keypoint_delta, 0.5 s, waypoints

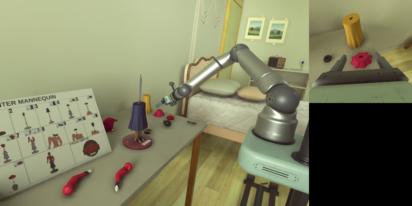R 80 408 1318, -55 63 55, 71 0 70, 88. Base. Camera 487, 2 29 96, 100 -7 0

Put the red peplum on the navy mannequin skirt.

R490525511517501517483500484
